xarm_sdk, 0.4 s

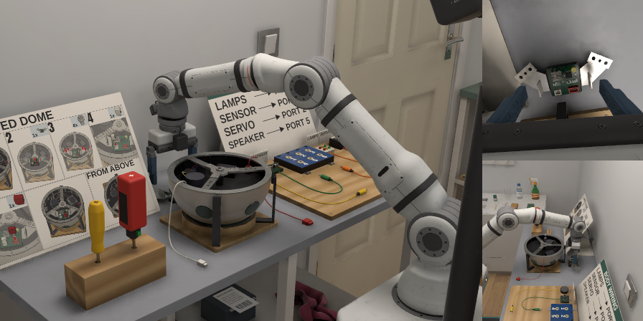R 715 162 62, 0 0 -100, -10 -99 0, 103. Base. Camera -587 1224 795, 65 -65 -38, -70 -72 3
arm.set_servo_cartesian([715.2, 162.4, 61.9, 179.8, -0.2, -5.8])
arm.set_gripper_position(796)
base.move(0.0, 0.0, 0.0)

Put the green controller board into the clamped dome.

arm.set_servo_cartesian([713.9, 162.5, 55.4, 179.8, 1.0, -4.4])
base.move(0.2, 0.0, 0.0)
